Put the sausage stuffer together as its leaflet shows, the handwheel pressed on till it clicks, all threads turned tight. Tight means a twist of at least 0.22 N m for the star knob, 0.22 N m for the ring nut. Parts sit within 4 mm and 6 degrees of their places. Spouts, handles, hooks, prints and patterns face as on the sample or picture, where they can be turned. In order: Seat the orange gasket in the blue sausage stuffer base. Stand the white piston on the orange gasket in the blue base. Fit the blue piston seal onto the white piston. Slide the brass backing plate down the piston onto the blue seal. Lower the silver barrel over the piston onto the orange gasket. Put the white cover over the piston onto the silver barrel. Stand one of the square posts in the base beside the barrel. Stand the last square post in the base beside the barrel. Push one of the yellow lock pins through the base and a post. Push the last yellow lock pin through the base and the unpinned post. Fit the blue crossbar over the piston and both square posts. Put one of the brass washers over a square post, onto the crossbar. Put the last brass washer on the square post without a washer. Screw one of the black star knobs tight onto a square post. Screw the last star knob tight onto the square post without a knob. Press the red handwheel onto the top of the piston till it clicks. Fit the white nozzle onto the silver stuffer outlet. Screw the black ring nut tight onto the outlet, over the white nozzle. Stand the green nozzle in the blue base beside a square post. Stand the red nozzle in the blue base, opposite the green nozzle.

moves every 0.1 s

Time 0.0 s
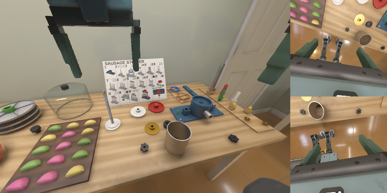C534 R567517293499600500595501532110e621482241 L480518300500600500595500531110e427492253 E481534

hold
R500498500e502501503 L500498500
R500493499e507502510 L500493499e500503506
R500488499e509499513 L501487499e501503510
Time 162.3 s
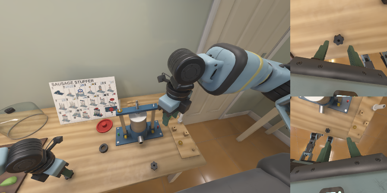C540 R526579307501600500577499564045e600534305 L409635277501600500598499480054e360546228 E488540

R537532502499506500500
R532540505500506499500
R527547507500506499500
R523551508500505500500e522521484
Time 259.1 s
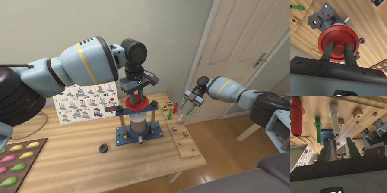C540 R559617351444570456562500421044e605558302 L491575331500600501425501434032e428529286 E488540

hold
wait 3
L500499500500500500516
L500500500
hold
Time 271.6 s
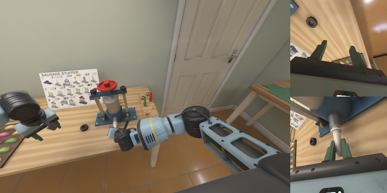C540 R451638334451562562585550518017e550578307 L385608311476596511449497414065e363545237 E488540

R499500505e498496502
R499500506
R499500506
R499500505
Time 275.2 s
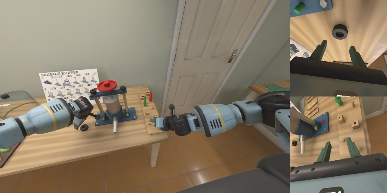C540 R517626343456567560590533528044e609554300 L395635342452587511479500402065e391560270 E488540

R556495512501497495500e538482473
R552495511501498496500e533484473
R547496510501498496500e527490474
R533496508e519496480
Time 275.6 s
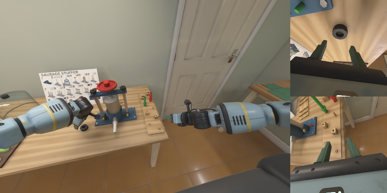C540 R540624348458569559591527533044e624548289 L395634342452587511479500402065e391560270 E488540

R520499505500500498500e511499488
R510500502500500499500 L500501500
hold
hold
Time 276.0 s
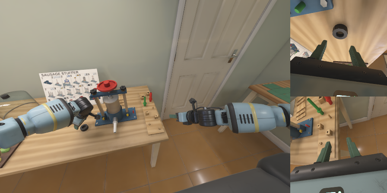C540 R545624350459569559591526533044e627547285 L395635342452587511479500402065e391560270 E488540

hold
L500507501
L500516502
L500523501
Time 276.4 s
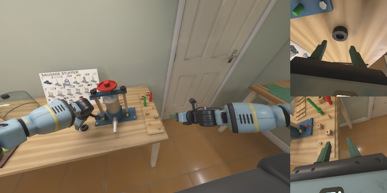C540 R545624350459569559591526533044e627547285 L395638343452587511479500402065e392562271 E488540

L500525500
L500521500
L500513500
L500506500
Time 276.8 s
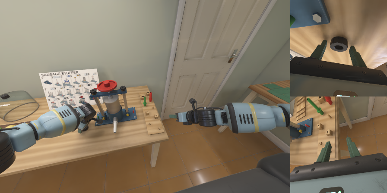C540 R545624349459569559591526533044e627547285 L395647343452587511479500402065e395567271 E488540

hold
hold
hold
L500500500500500500474
hold
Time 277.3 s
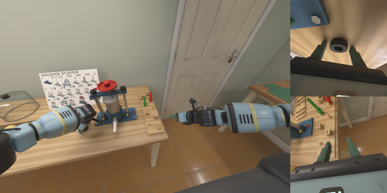C540 R545624350459569559591526533044e627547285 L395647343452587511479500402059e396568271 E488540

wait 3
L500500500500500500492
hold
hold
L500493500
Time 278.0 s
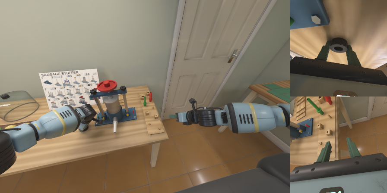C540 R545624350459569559591526533044e627547285 L395647343452587511479500402045e396568271 E488540

L500486500
L501478499501498498500
L504476496501496496500
L510484490502489490500e486489493
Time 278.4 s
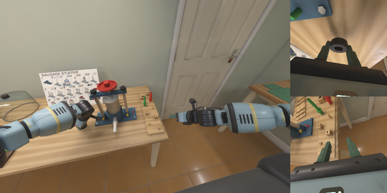C540 R545624350459569559591526533044e627547285 L395639342454588510481502402045e392564270 E488540

L517495484504483484500e484496489
L519501481505480480500e481502484
L519501482505480480500
L520503482505480480500
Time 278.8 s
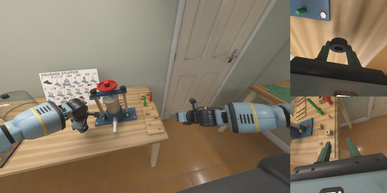C540 R545623349459569559591526533044e627547285 L403638334476597507511510401045e384563264 E488540

L521501483505479480500
L520500483505479480500
L519500484505480480500
L520500485505480480500
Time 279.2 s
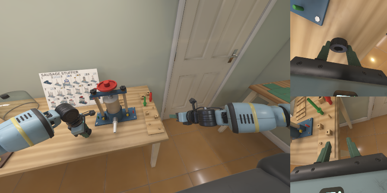C540 R545624349459569559591526533044e627547285 L412638327504599511544509411045e376566253 E488540

L521500486505480480500
L521499486505480480500e485505474
L521498487505480480500e486504473
L521498489506480481500e488506474
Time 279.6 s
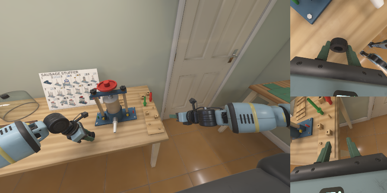C540 R545623349459569559591526533044e627547285 L421637321527593524570497429045e370569242 E488540

L521499490506480481500e490507474
L522498490505481480500
L522497492505481480500
L522498492505480480500
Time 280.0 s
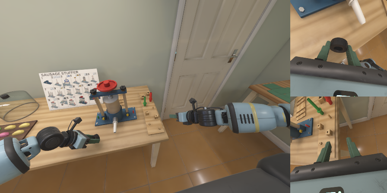C540 R545623349459569559591526533044e627547285 L430636317543580541585479452045e366572231 E488540

L522497492506479480500
L522497493506479480500
L522497495505480480500
L521498497505480480500
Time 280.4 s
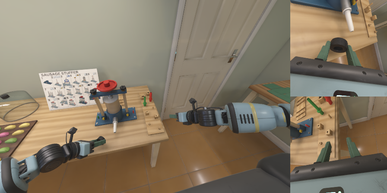C540 R545623349459569559591526533044e627547285 L440634314549562561586456476045e367581222 E488540

L520499500505481481500
L519500503505480481500
L519500505505480481500
L518502508506479481500
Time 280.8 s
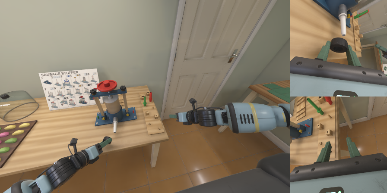C540 R545623349459569559591526533044e627547285 L449634315544543579574433496045e380602210 E488540

L517504510506479481500
L515504511505480482500
L513503512504482484500
L508503512502488489500
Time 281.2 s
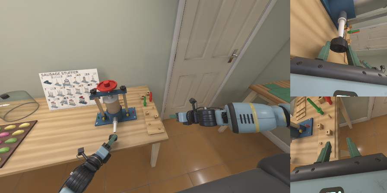C540 R545623349459569559591526533044e627547285 L455635320528527592552415509045e409622198 E488540

L503502512
L500500509
L500500503500500500500
hold
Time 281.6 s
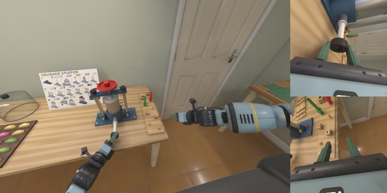C540 R545623349459569559591526533044e628547285 L455635323525525594548413511045e415624199 E488540

hold
L500500504501501500500
L499500509
L497500514
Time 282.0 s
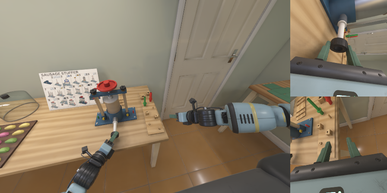C540 R545623349459569559591526533044e627547285 L455635325525524594548413510045e414624201 E488540

L497500518
L496500520
L496499521
L496499521
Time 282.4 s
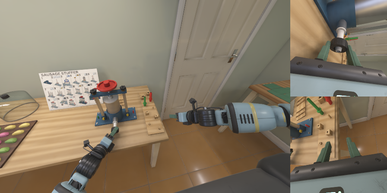C540 R545623349459569559591526533044e627547285 L453635334525524594548413509045e413623209 E488540

L496499520
L496499517
L497500513
L498500507
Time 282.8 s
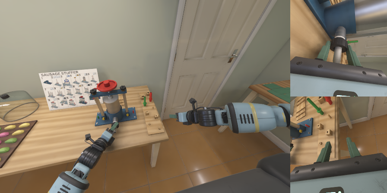C540 R545623349459569559591526533044e627547285 L452635341525524594548413509045e412622217 E488540

hold
hold
hold
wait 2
L500500502
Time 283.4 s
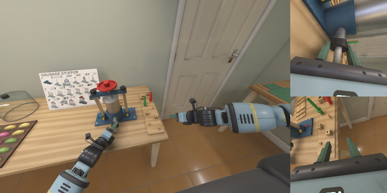C540 R545623349459569559591526533044e627547285 L451635342525524594548413509045e412622217 E488540

L499500503500499500500
L499500504
L499500505
L499499505
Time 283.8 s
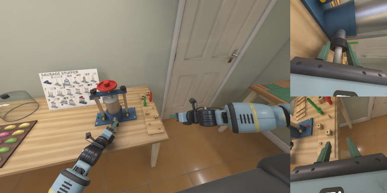C540 R545623349459569559591526533044e627547285 L451635343524524594548413510045e413622219 E488540

L499500505
L499500505
L499500505
L500500500
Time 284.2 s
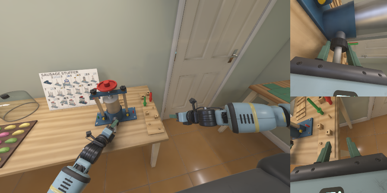C540 R545623349459569559591526533044e627547285 L451635345525524594548413510045e412622220 E488540

hold
hold
hold
hold
hold
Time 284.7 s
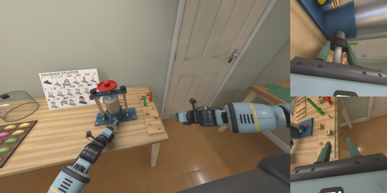C540 R545623349459569559591526533044e627547285 L451635345525524594548413510044e412622220 E488540

L500501501497500515500
L500502501494500531500
L499502501493500537500
L499501501492500537500e500495520
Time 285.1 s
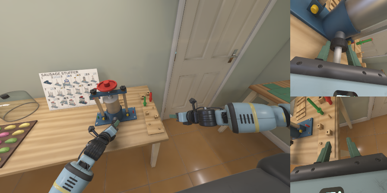C540 R545623349459569559591526533044e627547285 L450635345510540591580442517044e413621224 E488540

L499501501492500537500
L499501501492500537500
L499501501492500536500
L499501501492500536500e508493524
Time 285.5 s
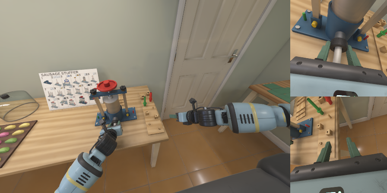C540 R545623349459569559591526533044e627547285 L450636345485550585598494521044e415619233 E488540

L499501500492500537500
L499500500492500537500
L499500500492500537500
L500500500492500537500e513492521
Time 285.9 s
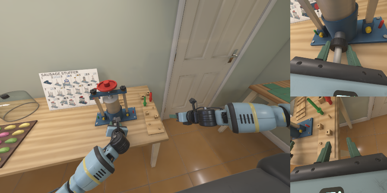C540 R545623349459569559591526533044e627547285 L449636345458543580585549518044e420616242 E488540

L500500500492500537500
L500500500492500535500
L500500500494500530500
L501500500495500524500
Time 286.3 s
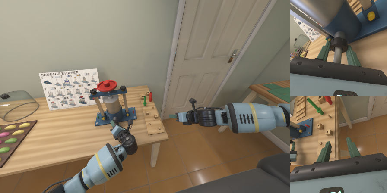C540 R545624349459569559591526533044e627547285 L449636345441527576552585511044e425613250 E488540

L501500500497500513500
L501500500499500504500
hold
hold
L501501500500500500512
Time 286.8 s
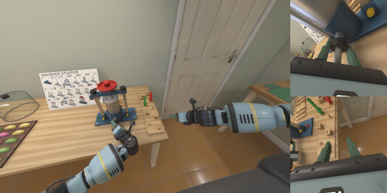C540 R545624349459569559591526533044e627547285 L449636345439524576546588509044e427613251 E488540

hold
hold
hold
L500500500502500492500
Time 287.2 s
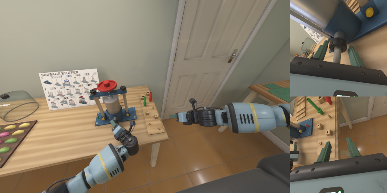C540 R545624349459569559591526533044e627547285 L449636345439524576547588510056e427613251 E488540

L500501500505500477500e490503493
L500501500507500466500
L500501500508500462500
L501501500508500463500
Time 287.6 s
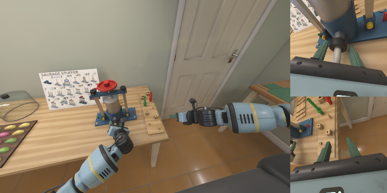C540 R545623349459569559591526533044e627547285 L450636345456542579583553518056e422615245 E488540

L501501501508500463500e485505482
L501500501508500463500
L501500500508501463500
L501501500508501463500
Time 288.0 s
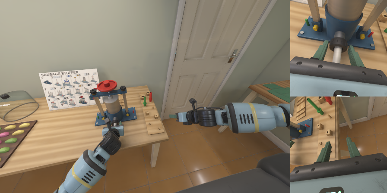C540 R545624349459569559591526533044e627547285 L450636345483550585598498520056e416618236 E488540

L501500500508500463500e488505478
L502499500508500463500
L501499500508500463500
L501499500508501464500
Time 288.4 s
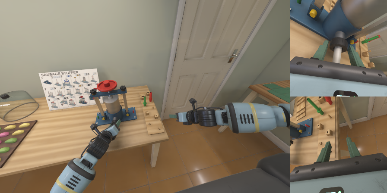C540 R545623349459569559591526533044e627547285 L451635345509541591581444517056e413620227 E488540

L501500500508501464500
L500499501507500466500
L501499501506500472500
L500499500505500482482
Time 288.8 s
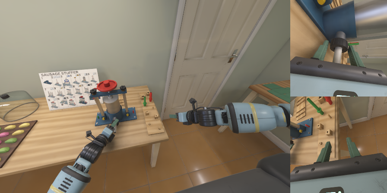C540 R545623349459569559591526533044e627547285 L451635345525524594547412510056e413622220 E488540

L500500500502500492500
L500500500
hold
L500501500498500509500
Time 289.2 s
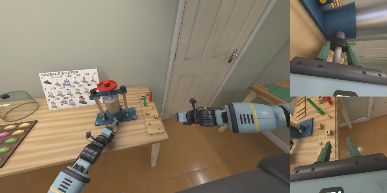C540 R545623349459569559591526533044e627547285 L451635345525522594545411509044e413622220 E488540

L500502500495500524493e497497508
L500502500493500534504
L500502500492500537500
L500502500492500538500
